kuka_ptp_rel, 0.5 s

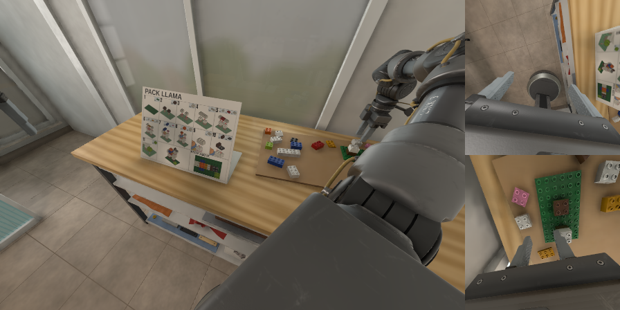R joints 1 116 -49 62 -58 45 27, 188 -843 87, 0 1 -100, -59 80 1, 44. L joints 135 -4 -146 51 -82 69 126, 608 169 302, 0 0 -100, 0 -100 0, 110. Torso joints 607. Base. Head -39 43. Camera 114 -53 489, 57 -46 -68, -63 -78 0

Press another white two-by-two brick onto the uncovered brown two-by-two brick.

R: PTP_REL {A1 -20.88, A2 -4.32, A3 6.11, A4 -16.80, A5 9.12, A6 12.83, A7 -2.95}
R: GRIP(46.8)
L: PTP_REL {A1 0.04, A2 0.12, A3 0.22, A4 0.12, A5 -0.10, A6 -0.20, A7 0.02}
